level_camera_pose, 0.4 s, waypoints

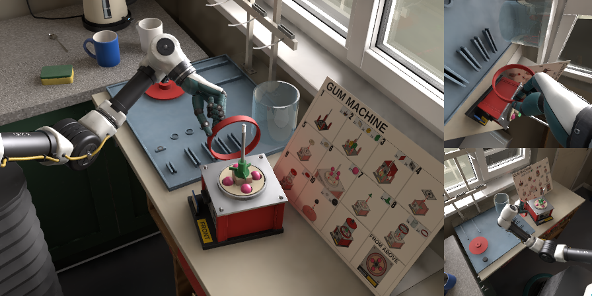R -22 824 997, 11 59 -80, 95 18 25, 0, tips 14 39 124, 18 51 126, 6 45 63, -10 42 56, -22 42 51. Base. Camera 969, 0 66 75, 100 0 0
R495706499511559420595518525000t500500500i500500500m500500500r500500500l500500500 B500500500

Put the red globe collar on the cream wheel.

R491701512514580442589515542000t505522491i503478490
